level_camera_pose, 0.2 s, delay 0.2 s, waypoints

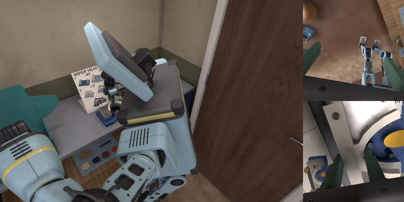R -259 820 968, -2 100 -1, 62 1 -78, 35. L -341 585 295, 0 100 0, 4 0 100, 110. Base. Camera 1770, 2 64 77, 100 -3 0
R435705492498600499562501422035 L415646324500600500504500600110 B500500500

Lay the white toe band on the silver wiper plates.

R435706492499600499562500422000
